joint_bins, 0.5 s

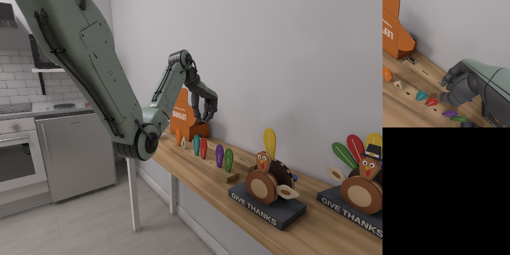R joints -18 22 112 -17 -99 21, 645 139 215, 1 0 -100, 98 -19 1, 15, tips 20 39 149, 31 73 150, 8 73 149, -13 48 80. Torso joints 733. Base. Camera -39 -408 429, 71 64 -28, 67 -74 0

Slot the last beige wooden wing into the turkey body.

121 111 96 171 201 183 34 128 128 128 128 128 128 128 128 128 128 128 128 128 128 128 128
